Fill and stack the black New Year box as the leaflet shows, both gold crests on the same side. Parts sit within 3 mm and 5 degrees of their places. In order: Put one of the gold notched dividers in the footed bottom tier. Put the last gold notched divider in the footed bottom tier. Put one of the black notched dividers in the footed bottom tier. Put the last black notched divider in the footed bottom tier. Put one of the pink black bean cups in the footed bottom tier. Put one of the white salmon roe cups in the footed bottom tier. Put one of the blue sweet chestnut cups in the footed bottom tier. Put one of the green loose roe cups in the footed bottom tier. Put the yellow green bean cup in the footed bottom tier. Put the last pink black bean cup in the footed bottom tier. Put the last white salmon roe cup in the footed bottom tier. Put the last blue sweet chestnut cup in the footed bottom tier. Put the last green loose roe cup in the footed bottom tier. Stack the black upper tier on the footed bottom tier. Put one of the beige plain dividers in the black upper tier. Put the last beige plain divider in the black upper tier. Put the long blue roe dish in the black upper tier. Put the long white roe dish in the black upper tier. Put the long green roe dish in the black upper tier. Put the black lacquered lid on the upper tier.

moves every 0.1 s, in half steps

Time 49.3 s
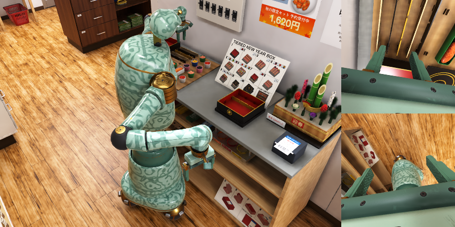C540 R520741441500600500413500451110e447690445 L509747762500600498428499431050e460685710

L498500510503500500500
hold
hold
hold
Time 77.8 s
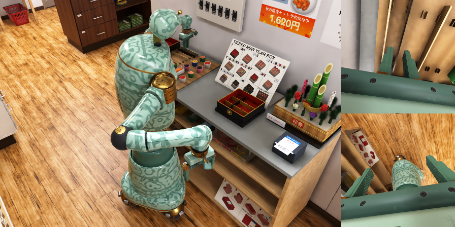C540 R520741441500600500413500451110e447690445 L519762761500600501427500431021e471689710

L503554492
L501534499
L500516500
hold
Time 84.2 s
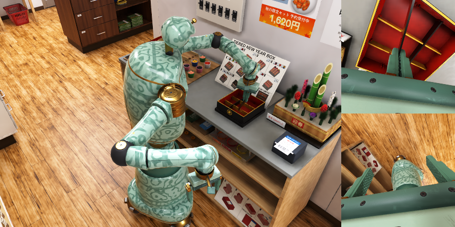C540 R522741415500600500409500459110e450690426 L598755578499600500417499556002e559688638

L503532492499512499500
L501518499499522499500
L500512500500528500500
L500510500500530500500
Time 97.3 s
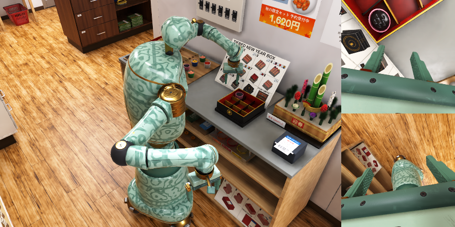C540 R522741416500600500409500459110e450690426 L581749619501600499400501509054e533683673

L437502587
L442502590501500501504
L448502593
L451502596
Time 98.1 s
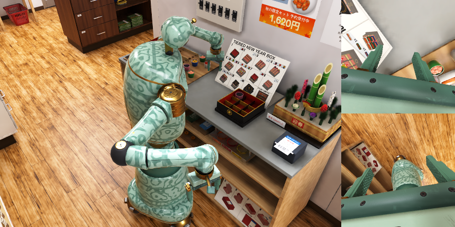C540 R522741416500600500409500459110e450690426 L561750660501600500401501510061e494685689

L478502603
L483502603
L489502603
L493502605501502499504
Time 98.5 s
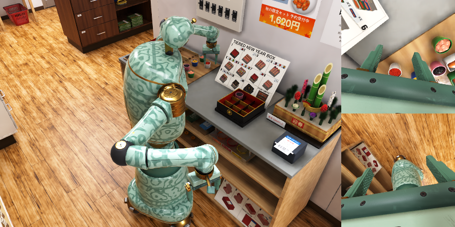C540 R522741416500600500409500459110e450690426 L557750683500600499401500510061e485685689

L495502603
L496502599
L499500582
L499500559
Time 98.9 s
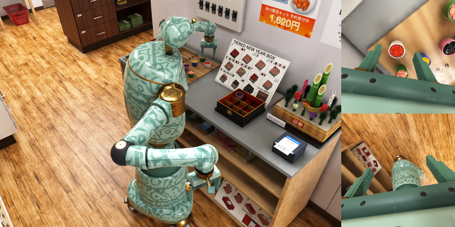C540 R522741416500600500409500459110e450690426 L556751704500600499401500511065e485685689

L500500531
hold
hold
hold
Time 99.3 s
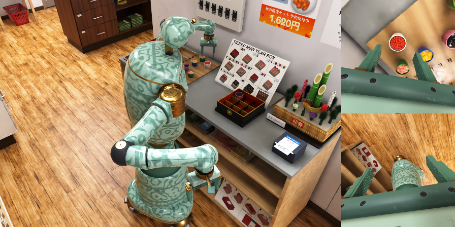C540 R522741416500600500409500459110e450690426 L556751708500600500401500511065e486685689

L500524500500500500496
L500550500500500500494
L500566500
L500568500
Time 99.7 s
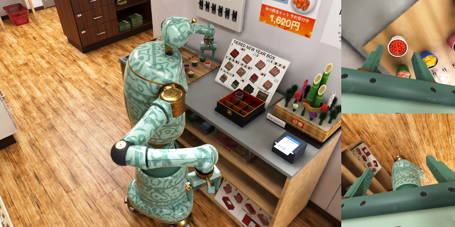C540 R522741416500600500409500459110e450690426 L556760708500600500401500511059e488686689

L499552499
L499532499
L500516500
hold
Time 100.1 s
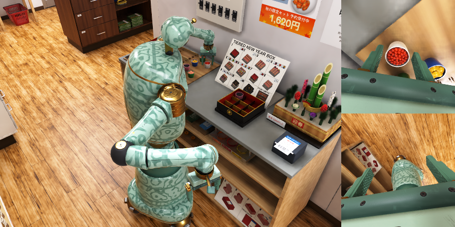C540 R522741416500600500409500459110e450690426 L556768707500600500401500511059e490688689

L500500500
L499500499500500500482
hold
L500498500
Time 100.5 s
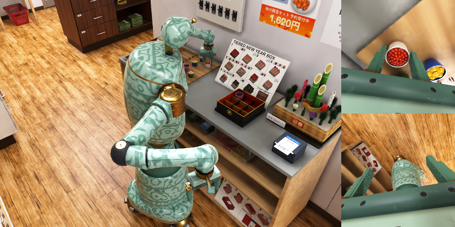C540 R522741416500600500409500459110e450690426 L556769707500600500401500511046e490688689

hold
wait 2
L500474497
L500448489
L502436465
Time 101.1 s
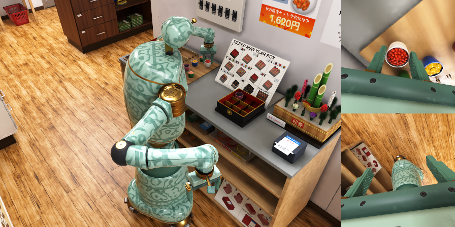C540 R522741416500600500409500459110e450690426 L556763706500600500401500511046e489687689

L505436436500502500500
L508448414
L510464401499502501500
L510472395499504501500
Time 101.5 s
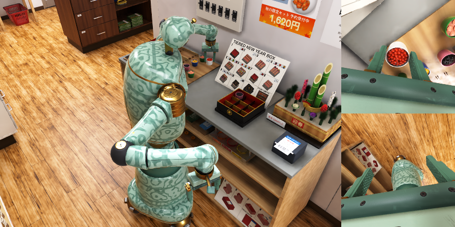C540 R522741416500600500409500459110e450690426 L558752690501600501401501512046e486685689

L512474395499504501500
L515476396499504501500
L517478397
L522480397499504501500
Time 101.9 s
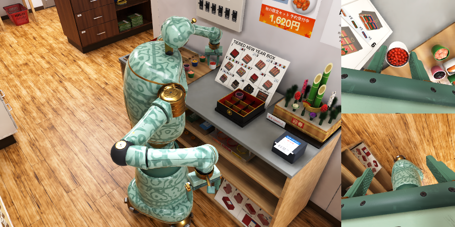C540 R522741416500600500409500459110e450690426 L561747667500600501401500515046e492686689

L527482396499504501500e569494491
L532486399499504501500
L535486401500504500500
L538492404500504500500
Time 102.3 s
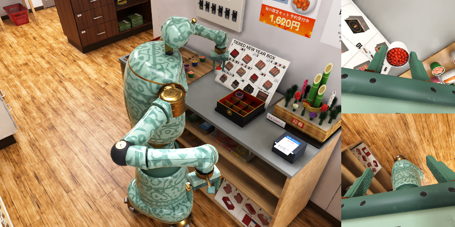C540 R522741416500600500409500459110e450690426 L567744648500600501402500517046e508685686

L543494404499504499500
L548496406
L552498407499504499500
L558502410500504500500
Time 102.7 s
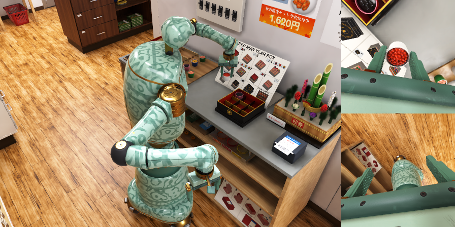C540 R522741416500600500409500459110e450690426 L578743625500600500402500520046e528684677

L560506413500504500500
L563510416499504499500
L566512419499504499500
L570514423499504499500
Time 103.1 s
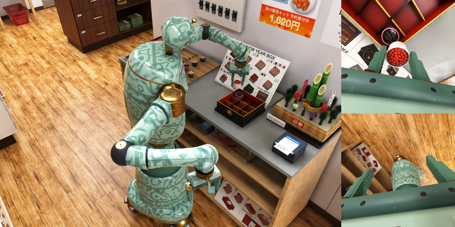C540 R522741416500600500409500459110e450690426 L592745606499600501403499523046e546685661

L569514427e555506421
L559512440500502497500
L543508458500502497500
L521504479
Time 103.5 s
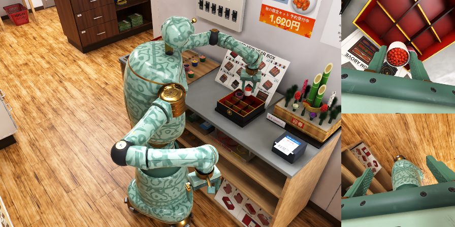C540 R522741415500600500409500459110e450690426 L603747593499600501403499525046e555687646

L507502496
hold
hold
hold
hold
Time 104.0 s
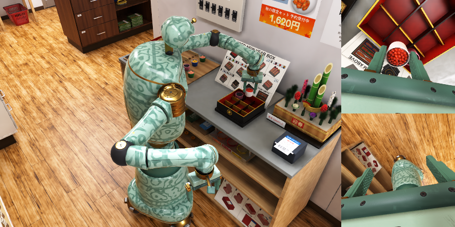C540 R522741416500600500409500459110e450690426 L605748592500600500403500525046e556687645

L500498503
hold
hold
hold
L497516500
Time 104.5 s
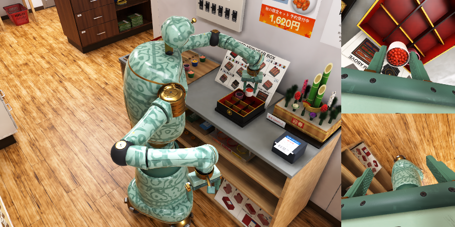C540 R522741416500600500409500459110e450690426 L605748592500600500403500525046e556687645

L497536500499502499500
L497550500
L497550500
L499544499
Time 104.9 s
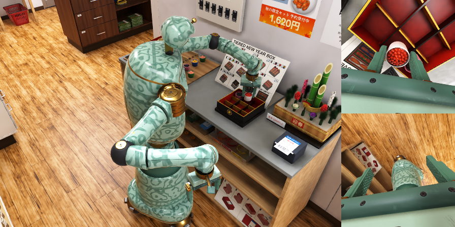C540 R522741416500600500409500459110e450690426 L605758592500600500403500526046e555693645

L500534500
L500526500
L499522501
hold
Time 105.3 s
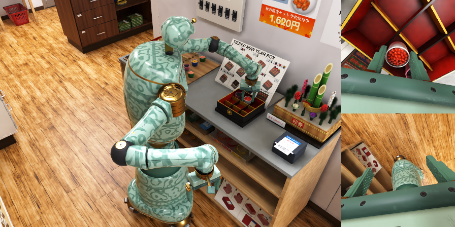C540 R522741416500600500409500459110e450690426 L605764592500600500403500526046e555697644

hold
hold
L500504500500500500510
L499504499500500500505
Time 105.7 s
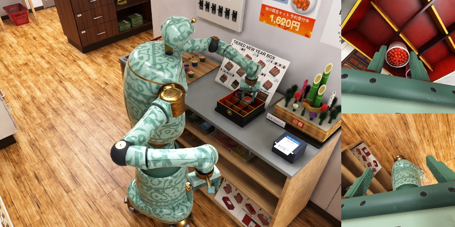C540 R522741416500600500409500459110e450690426 L605764592501600500403501526056e555697644

hold
L500502500
hold
hold
L500476500
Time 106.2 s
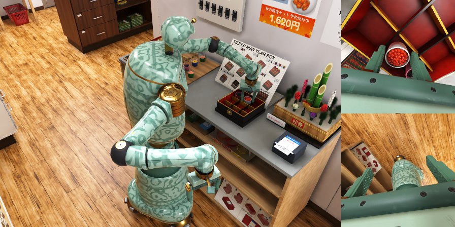C540 R522741416500600500409500459110e450690426 L605764592500600500403500526051e555697644

L499448504500498500500
L487426524500490500500
L471428545501482501500
L457452570501474501500
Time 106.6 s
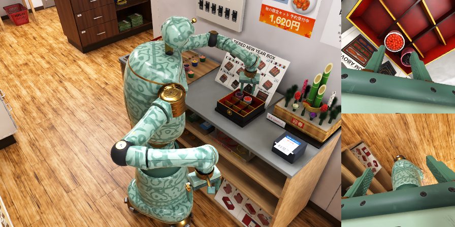C540 R522741415500600500409500459110e450690426 L602751597501600500402501519051e553689650

L448482587499466501503
L445498596499462501500
L442500598501462501500
L442502596501462501500
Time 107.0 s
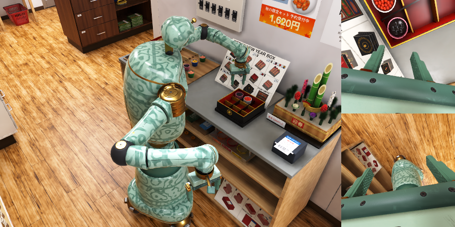C540 R522741416500600500409500459110e450690426 L592749614501600500400501496054e539686668

L444502594500462503500
L444502594500462503500
L442502598500460503503
L442502596501462501500
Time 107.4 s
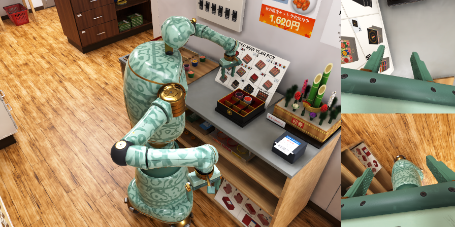C540 R522741416500600500409500459110e450690426 L579749637500600500407500464057e521686681

L444502594501462501500
L444502594500462500500
L445502596500462500503
L445502596500462503500
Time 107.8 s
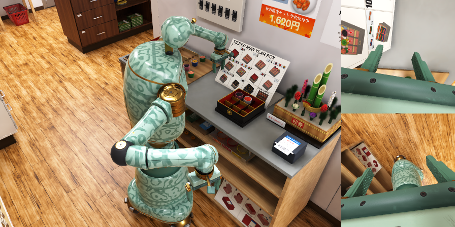C540 R522741416500600500409500459110e450690426 L567750658501600500420501439060e500686688

L444502594500464503500
L444502594501464501500
L445502596501462501500
L445502596500462500500
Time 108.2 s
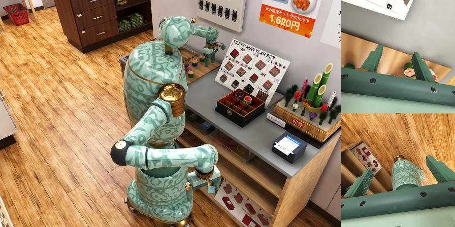C540 R522741416500600500409500459110e450690426 L555750679500600500440500420060e483685689

L445502596500462500504e441502497
L445502596503462500500e448506495
L448500593503464500500e456506495
L445500593500464500500e463502494
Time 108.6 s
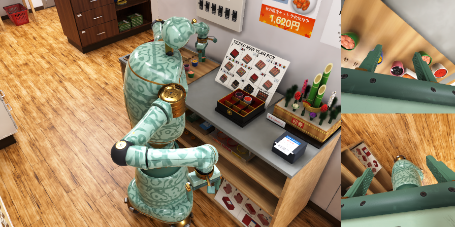C540 R522741416500600500409500459110e450690426 L543751700500600500465500406064e471686688

L448502590500464500500e472500494
L457502576501470501500e482500496
L470500555501478501500
L484500530501488501500
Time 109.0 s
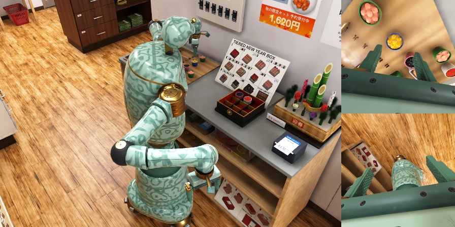C540 R522741416500600500409500459110e450690426 L533751716500600499487499401064e467686687

L494500508
hold
hold
hold
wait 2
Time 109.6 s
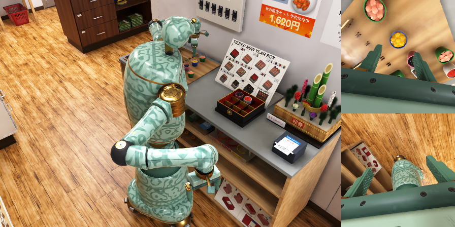C540 R522741416500600500409500459110e450690426 L532751717500600500489500401064e467686687

hold
hold
L499524499500500500497
L499550499500500500495
L500564500
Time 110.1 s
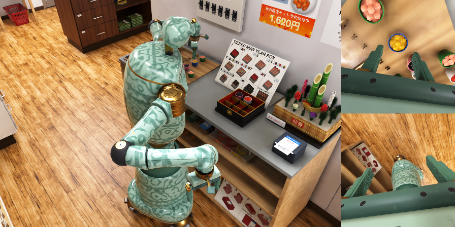C540 R522741416500600500409500459110e450690426 L532758717499600500489500401059e468686687

L500564500
L500552500
L499532501
L500516500
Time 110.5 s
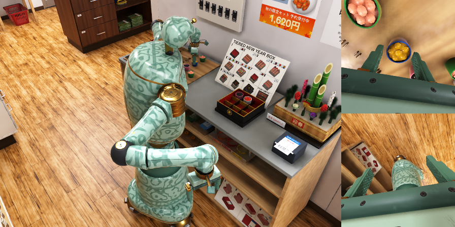C540 R522741416500600500409500459110e450690426 L532768717499600500489500401059e472686688

hold
hold
L499498499501498499482
hold
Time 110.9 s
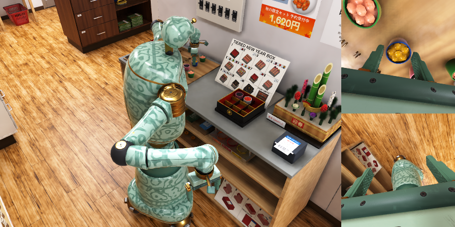C540 R522741416500600500409500459110e450690426 L532768717500600501489501401047e471686688

L500498500500500500500
hold
hold
hold
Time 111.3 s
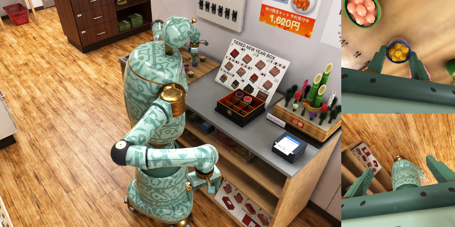C540 R522741416500600500409500459110e450690426 L532768717500600500489500401046e472686688

L501472496
L506446489e480502497
L520440461
L537448433
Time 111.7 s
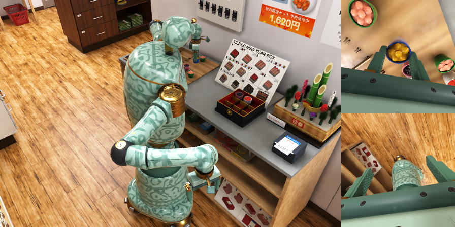C540 R522741416500600500409500459110e450690426 L535758711500600501489501401046e469686687

L549464416
L555480404
L555488402
L556488403
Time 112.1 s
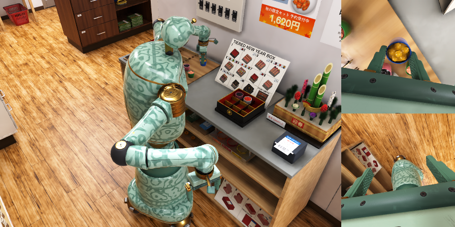C540 R522741416500600500409500459110e450690426 L547754691500600501489501401046e475685689

L555488402
L555488402
L553488406
L555488404
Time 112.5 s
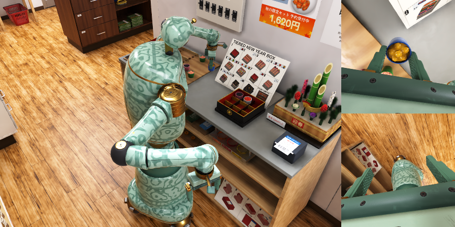C540 R522741416500600500409500459110e450690426 L559751670500600500489501401046e488686689

L555488404500498500500e581496494
L553488406
L555486404
L553488403
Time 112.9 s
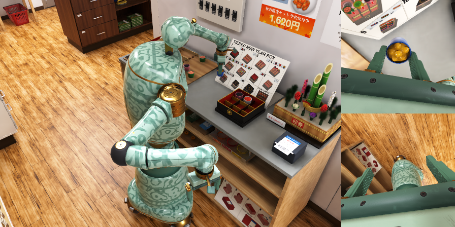C540 R522741416500600500409500459110e450690426 L571749649500600501490501400046e507685686

L553488406
L555486407
L555486404
L555488404
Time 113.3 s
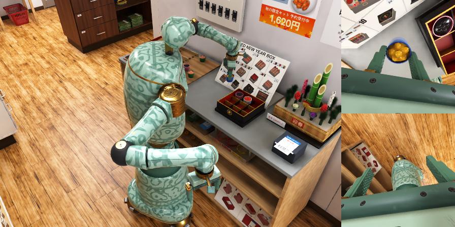C540 R522741416500600500409500459110e450690426 L583746628500600501490501400046e527684677

L555488404499498499500e583484439
L555488404
L555486407
L555486407
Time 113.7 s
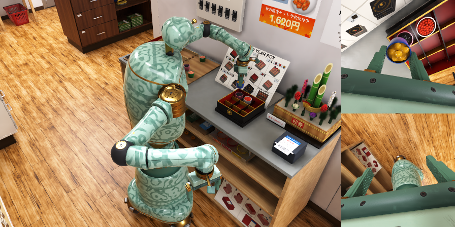C540 R522741416500600500409500459110e450690426 L595744607500600500491500400046e545681662

L555486407
L553488409
L546490424
L533492445
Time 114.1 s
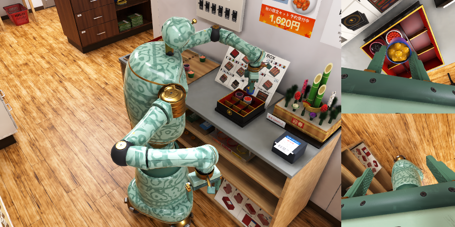C540 R522741415500600500409500459110e450690426 L605742590500600500491500400046e556680644

L517494472
hold
L500500503
hold
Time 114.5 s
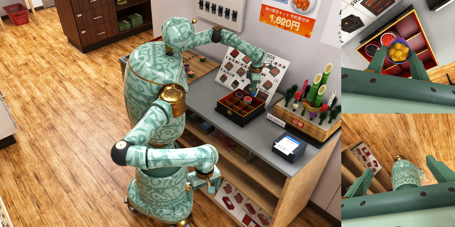C540 R522741416500600500409500459110e450690426 L607742587500600500491500400046e558680640

hold
hold
L510514493
L523530483
L531546475
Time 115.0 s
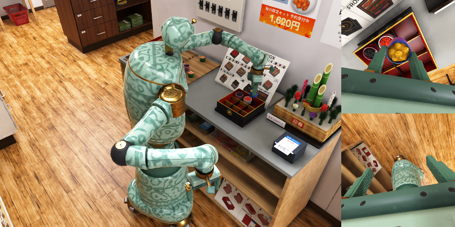C540 R522741416500600500409500459110e450690426 L610745585500600500491500400046e559682637

L533556473
L521560482
L507554493
L500546500
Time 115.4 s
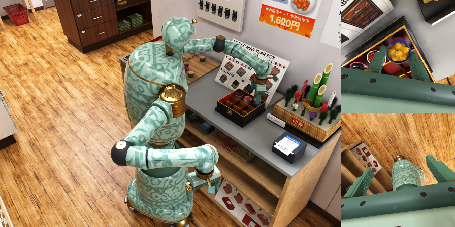C540 R522741415500600500409500459110e450690426 L614756581500600500491500400046e561690630

L499536501
L500526500
L500522500
hold
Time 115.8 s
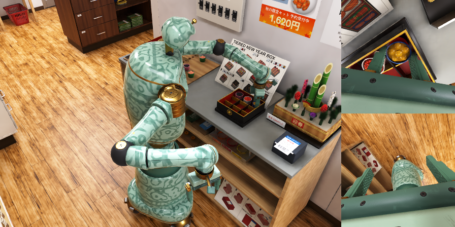C540 R522741416500600500409500459110e450690426 L614764581500600500491500400046e561694629

L499504501
hold
hold
L499504501501500501510
L499504501501500501505
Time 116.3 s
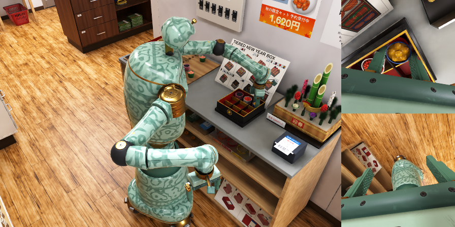C540 R522741416500600500409500459110e450690426 L614764581500600500491500400048e561694629

hold
L500502500500500500497
hold
hold
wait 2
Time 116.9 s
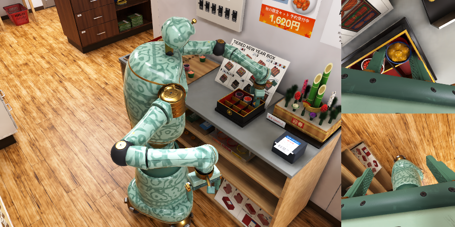C540 R522741416500600500409500459110e450690426 L614764581500600500491500400049e561695629

L500476500
L497450503500500500503
L484428518500504500500
L466426536500512500500
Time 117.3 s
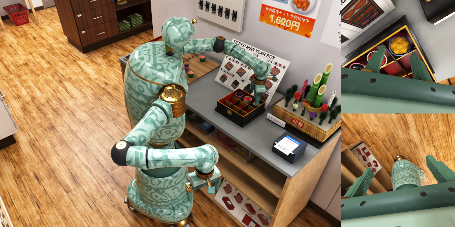C540 R522741415500600500409500459110e450690426 L613755583500600500490500400052e561689632

L447450557500518500500
L433482571499524501500
L426498581500526503500
L424500583500528503503
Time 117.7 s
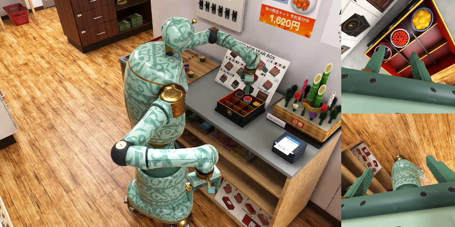C540 R522741416500600500409500459110e450690426 L600749597501600500474500403052e552685652

L426502581500528503500
L427502583500526503504
L431502584501526501500
L431502587501528501500
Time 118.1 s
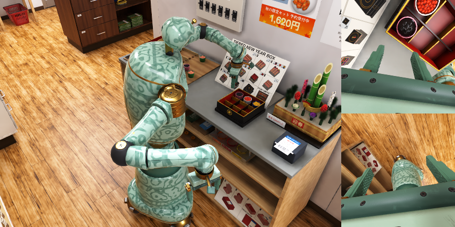C540 R522741416500600500409500459110e450690426 L585749615501600500455500411056e537686670

L435502588500526503500
L438502591500526503503
L442504593501526501500
L445502596501526501500
